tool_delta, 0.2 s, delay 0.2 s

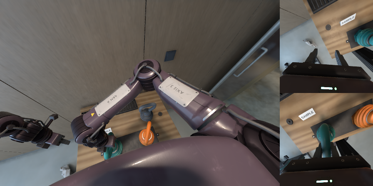R -176 607 86, 1 100 -1, 100 -1 -1, 25. L -439 590 101, 0 100 0, 98 0 -21, 60. Base. Camera 817, 0 80 60, 100 0 0

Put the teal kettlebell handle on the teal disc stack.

R500499501500500564540 L499500500 B500500500
